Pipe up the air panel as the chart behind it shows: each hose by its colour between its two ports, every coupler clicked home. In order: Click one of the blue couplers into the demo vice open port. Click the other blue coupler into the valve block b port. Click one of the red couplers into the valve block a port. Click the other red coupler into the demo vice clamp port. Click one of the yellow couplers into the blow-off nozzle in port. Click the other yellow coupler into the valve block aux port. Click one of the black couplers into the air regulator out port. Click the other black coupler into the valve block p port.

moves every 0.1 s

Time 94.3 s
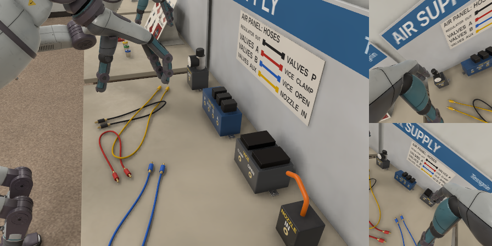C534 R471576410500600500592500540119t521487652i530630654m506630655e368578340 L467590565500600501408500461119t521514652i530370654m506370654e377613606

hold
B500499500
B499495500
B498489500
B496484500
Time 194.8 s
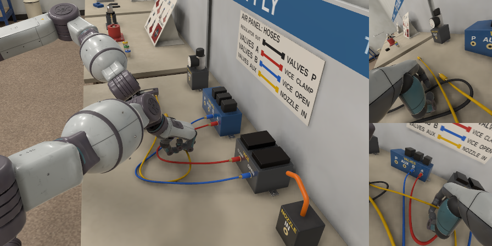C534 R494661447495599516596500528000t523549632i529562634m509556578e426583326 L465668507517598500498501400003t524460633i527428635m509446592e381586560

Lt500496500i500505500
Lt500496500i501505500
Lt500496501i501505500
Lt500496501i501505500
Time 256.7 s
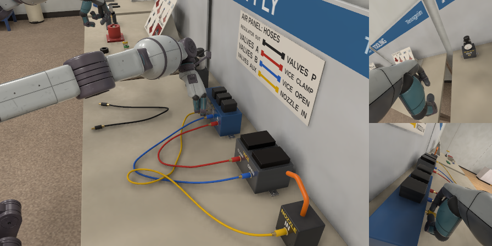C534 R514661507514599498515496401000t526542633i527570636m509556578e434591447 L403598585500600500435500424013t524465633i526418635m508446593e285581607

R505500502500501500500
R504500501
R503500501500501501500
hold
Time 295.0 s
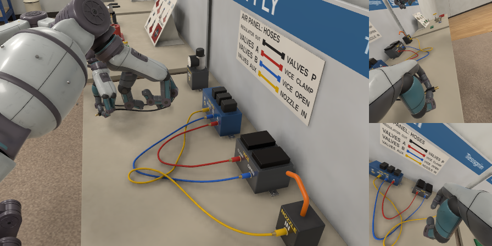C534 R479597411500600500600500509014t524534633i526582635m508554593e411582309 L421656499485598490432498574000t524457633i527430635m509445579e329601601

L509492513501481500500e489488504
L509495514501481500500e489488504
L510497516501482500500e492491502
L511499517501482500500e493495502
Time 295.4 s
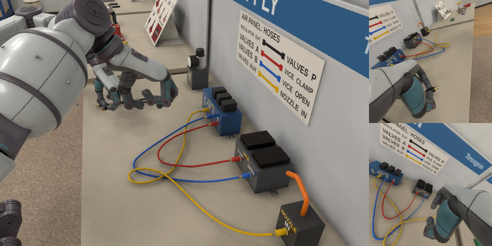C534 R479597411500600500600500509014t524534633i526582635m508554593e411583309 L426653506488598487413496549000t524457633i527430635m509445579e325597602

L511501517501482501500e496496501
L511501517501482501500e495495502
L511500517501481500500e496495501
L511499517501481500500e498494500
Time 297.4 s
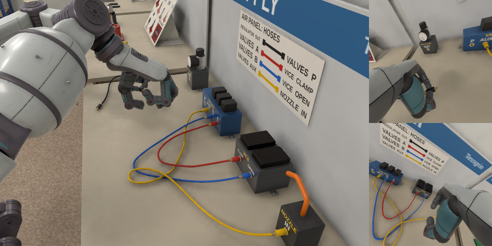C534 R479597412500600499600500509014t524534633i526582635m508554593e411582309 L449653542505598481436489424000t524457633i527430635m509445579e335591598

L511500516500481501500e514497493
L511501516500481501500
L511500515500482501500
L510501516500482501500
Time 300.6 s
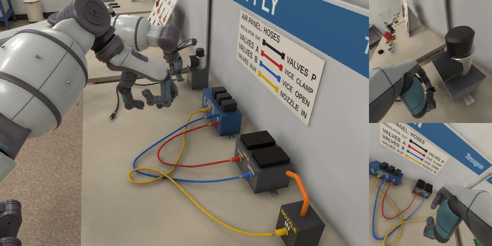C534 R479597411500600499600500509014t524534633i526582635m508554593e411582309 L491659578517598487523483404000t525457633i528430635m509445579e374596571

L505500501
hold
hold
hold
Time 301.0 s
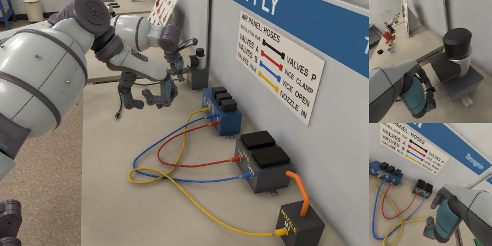C534 R479597412500600500600500509014t524534633i526582635m508554593e411582309 L492659578517598487523483404000t525457633i528430635m509445579e374596570

hold
L502500501
L504500501
L506500501
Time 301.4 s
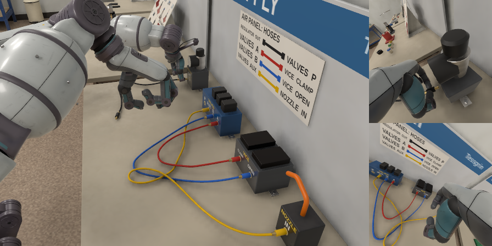C534 R479597412500600500600500509014t524534633i526582635m508554593e411582309 L493659579517598487523483404000t525457633i528430635m509445579e375596569

L507499502
L507499502500498499500
L507500500500497499500
L505501499501497499500
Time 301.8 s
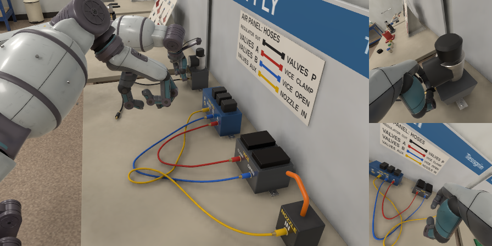C534 R479597412500600499600500509014t524534633i526582635m508554593e411582309 L496659579518597487526483405000t525457633i528430635m509445579e378597566

L504500500501497499500
hold
L502500500500499500500
hold
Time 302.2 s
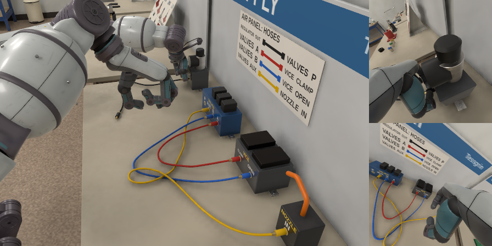C534 R479597412500600500600500509014t524534633i526582635m508554593e411582309 L496659579520597488528483405000t524457633i528430635m509445579e379597565

hold
L503500499500499499500
L504500499500497499500t503489496i502512493
L503499499t501496499i501504498
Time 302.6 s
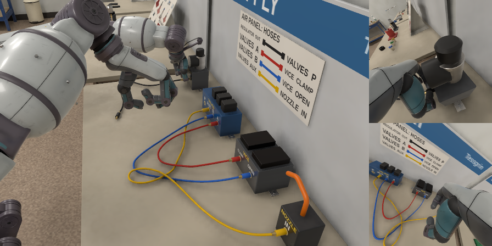C534 R479597412500600500600500509014t524534633i526582635m508554593e411582309 L497659579521597489531483406000t524457633i528430636m509445579e379598564

L500500498t500501500i499500500
L495501497i499499500
L490502496t500501500
L487502495t500501500i500499500
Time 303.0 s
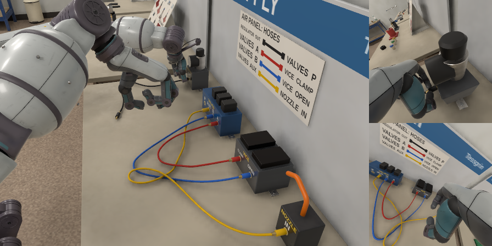C534 R479597412500600500600500509014t524534633i526582635m508554593e411582309 L494660578521597489531483406002t524459633i527428636m509445579e378598567

L487502496t500497499i500503498m500501514e490495511
L493501497t501490496i501509495m500501511e496496505
L499500500t501485494i502514493m500500505
L502501500t502486494i503513493m500500496
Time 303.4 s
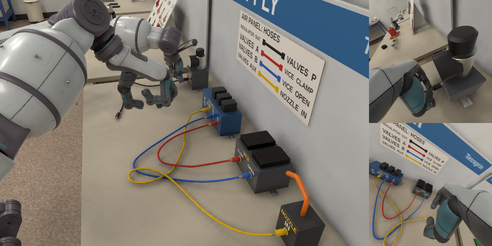C534 R479597411500600500600500509014t524534633i526582635m508554593e411582309 L492660577521597489531483406000t525453631i528432634m509446588e375597569

Lt501490495i502510495
L503499501t501489495i501511495m500500496
L505498501t501488494i499512493m500500496
L506498500t502487494i501513493m500500496
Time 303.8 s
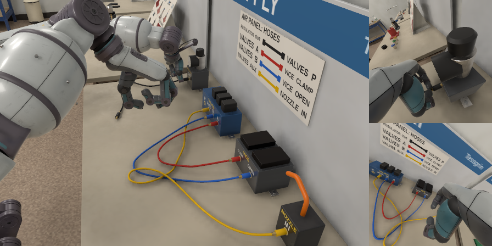C534 R479597412500600500600500509014t524534633i526582635m508554593e411582309 L492660577521597489531483406000t523453632i529432634m509446583e375597569

L507499501t503486493i502514492m500499497
L509500501
L510500501
L510500501t505486493i503515492m500499499
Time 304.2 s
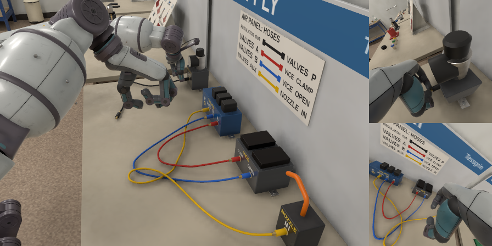C534 R478597411500600500600500509014t524534633i526582635m508554593e411582309 L494659578521597489531483406000t521452632i527432635m509445580e377597567

L509501501
L508501500
hold
hold
L505501499
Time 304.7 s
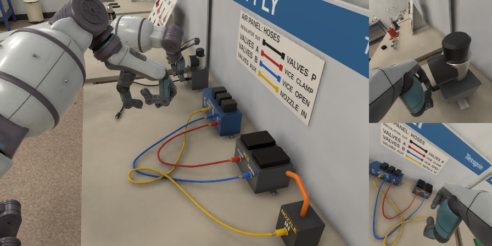C534 R478597412500600500600500509014t524534633i526582635m508554593e411582309 L494659578521597489531483407000t520452633i528432635m509444579e377597567

L502501499
L500501498t506485492i503516491m500500499
L498501498
L498501498
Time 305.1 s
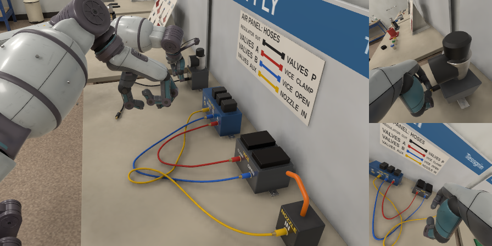C534 R479597412500600500600500509014t524534633i526582635m508554593e411582309 L494659578521597489531483406000t521452633i527433635m509444579e376597568

hold
hold
L500501498t505487493i503513493m500500501
L501501499t504497498i501502497m500501506
Lt503508500i499490499m500502512
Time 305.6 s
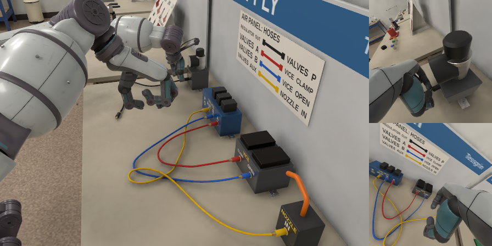C534 R479597412500600500600500509014t524534633i526582635m508554593e411582309 L493659578521597489531483406000t522453633i528433635m509444580e376597568

L499500499t502513502i498486500m500500510
L498498500t501515502i498484501m500500507
L497495500t500507500i499492501
L495490500i500498500m500501503
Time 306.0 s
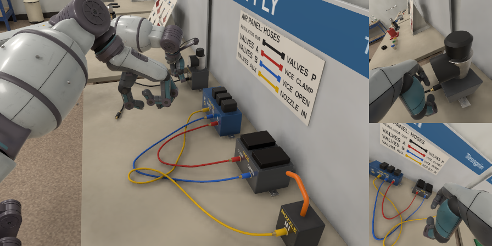C534 R479597412500600500600500509014t524534633i526582635m508554593e411582309 L493658577521597489530483406015t524467634i526417635m509445591e376597569

L490486500t500499499m500500502
L481485498i500501500e485488515
L472486494500501500500e479486521
L466489491500503500500
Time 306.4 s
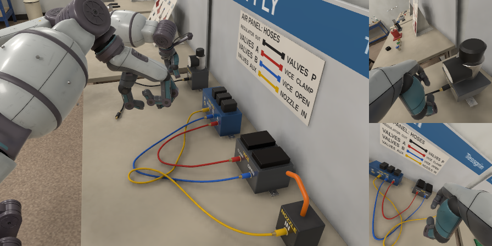C534 R479597411500600500600500509014t524534633i526582635m508554593e411582309 L487653576521597490530483406014t524466633i526418635m509446593e369592575

L465493488500507501500
L472496485501511501500
L479498483501515501500
L483500483501517501500e481496514
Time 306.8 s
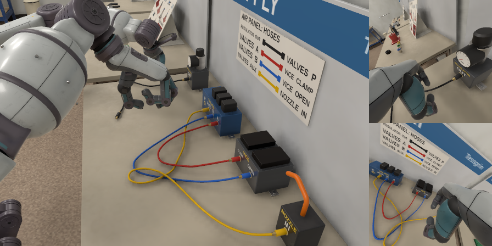C534 R479597412500600500600500509014t524534633i526582635m508554593e411583309 L472651569519597488515485402014t524466633i526418635m509446593e358591584

L485500484501518501500e481496513
L485499483500518501500e482496512
L485499483500518500500
L485501483501518500500
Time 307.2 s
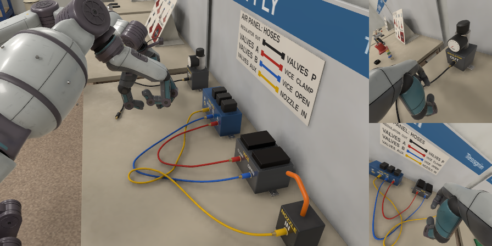C534 R479597411500600500600500509014t524534633i526582635m508554593e411583309 L466650562515598486488487402014t524466633i526418635m509446593e350589590

L485500483501518500500
L485500484501518500500
L485500484501518499500e482498510
L485500483501518499500
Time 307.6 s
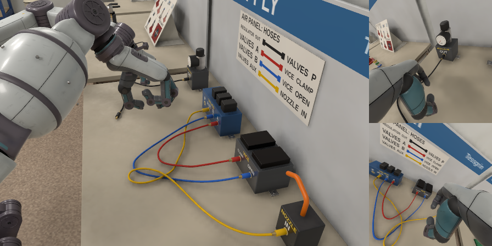C534 R479597412500600500600500509014t524534633i526582635m508554593e411582309 L459651554511598485462490408014t524466633i526418635m509446593e342589594

L485499483500518499500
L485500483500518499500
L485500484501518499500
L485500484501518499500
